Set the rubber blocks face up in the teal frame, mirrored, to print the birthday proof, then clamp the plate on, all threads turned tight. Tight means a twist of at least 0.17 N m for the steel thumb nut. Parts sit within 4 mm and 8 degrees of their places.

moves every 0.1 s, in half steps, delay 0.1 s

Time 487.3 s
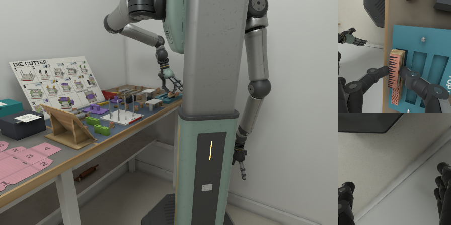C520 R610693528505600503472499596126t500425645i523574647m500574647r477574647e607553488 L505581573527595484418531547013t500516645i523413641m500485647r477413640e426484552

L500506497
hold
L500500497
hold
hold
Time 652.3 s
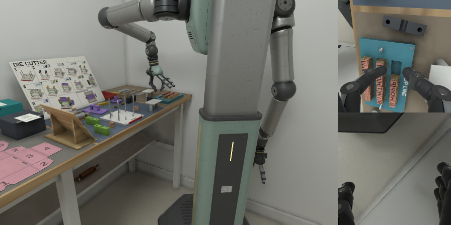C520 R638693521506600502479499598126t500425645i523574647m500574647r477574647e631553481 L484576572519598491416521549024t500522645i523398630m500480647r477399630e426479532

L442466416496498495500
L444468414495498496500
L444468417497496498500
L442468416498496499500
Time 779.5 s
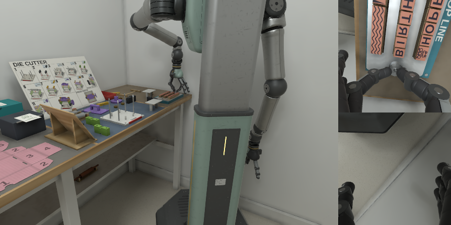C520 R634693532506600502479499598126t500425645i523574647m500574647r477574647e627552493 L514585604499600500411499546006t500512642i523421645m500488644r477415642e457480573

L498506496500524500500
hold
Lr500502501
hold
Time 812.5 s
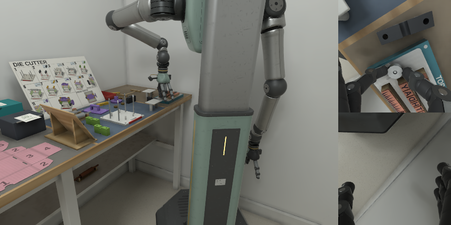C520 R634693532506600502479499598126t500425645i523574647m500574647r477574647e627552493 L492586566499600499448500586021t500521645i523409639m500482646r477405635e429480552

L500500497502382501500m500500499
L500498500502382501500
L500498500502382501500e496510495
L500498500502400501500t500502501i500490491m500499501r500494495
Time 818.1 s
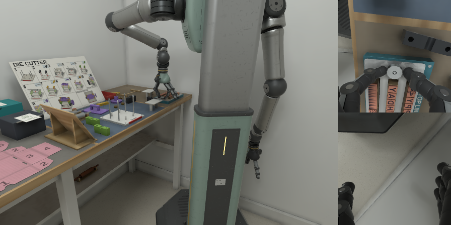C520 R634693532506600502479499598126t500425645i523574647m500574647r477574647e627552493 L492586566499600499407499537025t500523644i523399630m500480646r477402634e429482551

L501500498502400501500i500499499m500501500r500495496
L500500500501438498500t500497499i500501500m500506498r500496496e498502496
L501498498501496498500t500500501i500498498m500501500r500497497
L500498497500564500500t500497501m500501501
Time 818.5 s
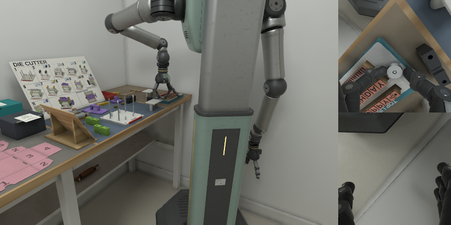C520 R634693532506600502479499598126t500425645i523574647m500574647r477574647e627552493 L492587566500600499402499478023t500522644i523402633m500481646r477400631e428484550

L500498497500606500500t500496499i500497497m500507498r500498498
L500498497498618499500t500489496i500501500m500517493r500501501e502484507
L500498497497618500500t500489496i500504503m500519493r500505504
L501498498500620500500t500492497i500505504m500514495r500506505
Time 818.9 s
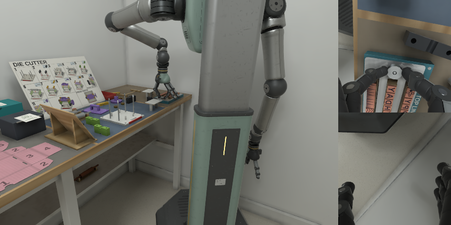C520 R634693532506600502479499598126t500425645i523574647m500574647r477574647e627552493 L492586566500600499409500541020t500520644i523402634m500482646r477401633e428482551

L501498498500598500500t500496499i500499500m500507498r500502502
L501498498500564500500t500501500i500495496m500499500r500497497
L501498498500506500500m500499500e502494504
L501498498500438500500t500501500i500497498m500499500e498500499
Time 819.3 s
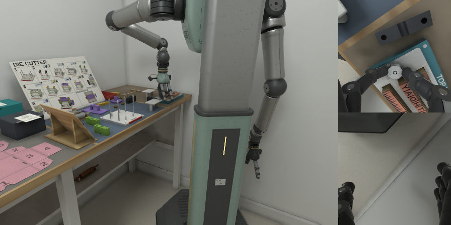C520 R634693532506600502479499598126t500425645i523574647m500574647r477574647e627552493 L492586566499600499458500591020t500521644i523405636m500482646r477405636e429481552

L501498498502394501500t500501500i500500501m500499500
L501500498502380501500t500501500i500501501m500499500
L498500499502380501500i500499500e499514494
L498498499502380501500m500499500r500495496
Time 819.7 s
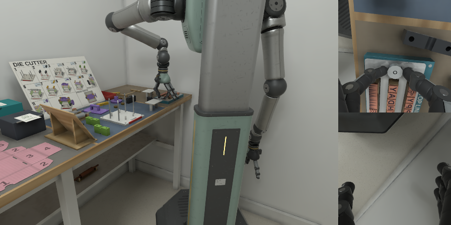C520 R634693532506600502479499598126t500425645i523574647m500574647r477574647e627552493 L492586566499600499412500547023t500522644i523404635m500481646r477406636e429482551

L501498498502400501500i500494494m500501500r500491493
L501500498500438500500t500497499i500495496m500507498r500493494
L500500500501470498500t500492498i500498498m500513496r500497498
L498498499500488500500t500488496i500503502m500518493r500504503
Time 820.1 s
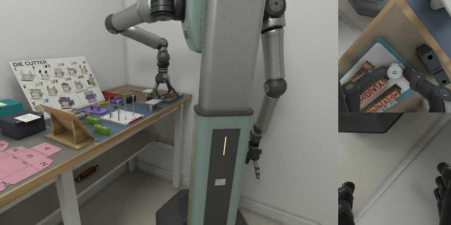C520 R634693532506600502479499598126t500425645i523574647m500574647r477574647e627552493 L492587566499600499403499476022t500522644i523402633m500482646r477400631e428485550

L500498497t500493498i500506505m500512496r500506505e501492506
Lt500497499i500506504m500508497r500509507
Lt500499500m500505499
Li500500499m500504499r500501501
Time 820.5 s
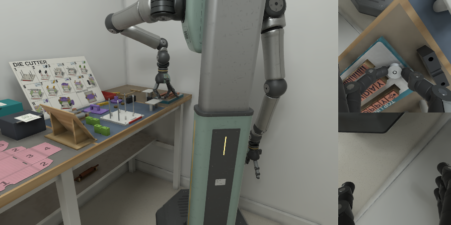C520 R634693532506600502479499598126t500425645i523574647m500574647r477574647e627552493 L492587566499600499404499473019t500520644i523409639m500483646r477408638e429484550

L500498497500528500500t500496499i500501500m500508497r500498498
L500500497500574500500t500491497i500504502m500516494r500498498
L502500497500608500500t500490497i500507504m500518493r500500499
L501498496498618499500i500507504r500505503e504486508
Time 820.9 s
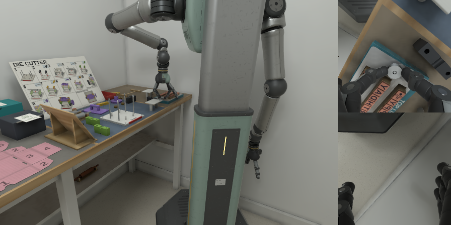C520 R634693532506600502479499598126t500425645i523574647m500574647r477574647e627552493 L492587566499600499400499509018t500519644i523411639m500483646r477408638e429484550

L500498497498622499500i500507504r500507504
L500500497498620499500i500506503m500515495r500507504
L500498497500600500500t500495499i500502501m500508498r500501501e501488506
L500498497500562500500t500500499i500497498m500500501r500495497
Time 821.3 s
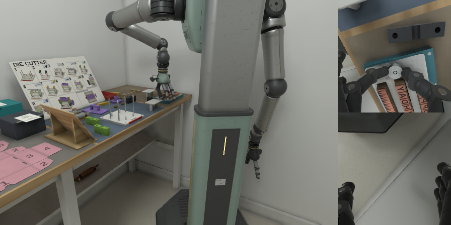C520 R634693532506600502479499598126t500425645i523574647m500574647r477574647e627552493 L492587566499600499444500583018t500520644i523419644m500484646r477415641e429481551

L501500498500504500500t500501500m500500499r500495497
L501500498500436500500m500499500
L501498498502394501500t500501500m500499499e496510495
L498498499502380501500
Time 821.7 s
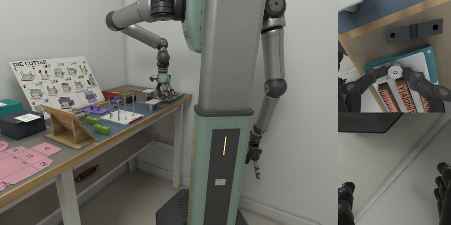C520 R634693532506600502479499598126t500425645i523574647m500574647r477574647e627552493 L492587566499600499432500574022t500522644i523416642m500482646r477410639e429481552

L500500500502380501500t500501500m500499500
L500500500502382501500e498510496
L501498498502402501500t500500501i500482488r500488491
L501498498500436500500t500496499i500484490m500506498r500490492
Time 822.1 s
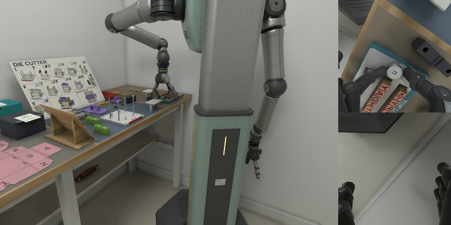C520 R634693532506600502479499598126t500425645i523574647m500574647r477574647e627552493 L492587566499600499400499495024t500522644i523415641m500480646r477410638e429484550

L501498498500496500500t500490497i500492495m500515495r500496497
L501498498500564500500t500485494i500503502m500523490r500506505
L500498497500606500500t500485494i500506505m500523490r500506505e501488506
L500498497498618499500t500485494i500507505m500523490r500507505
